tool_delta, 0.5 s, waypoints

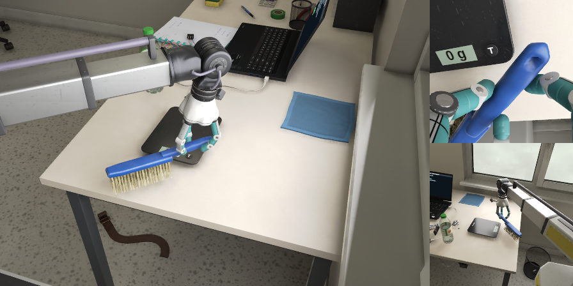R -56 714 804, -21 98 -5, 44 5 -89, 37, tips 0 -16 150, 27 17 145, -28 16 146. Camera 1544, 0 66 75, 100 -1 0

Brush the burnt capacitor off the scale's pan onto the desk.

R524467498477503420485t500522489i496486497m504486496
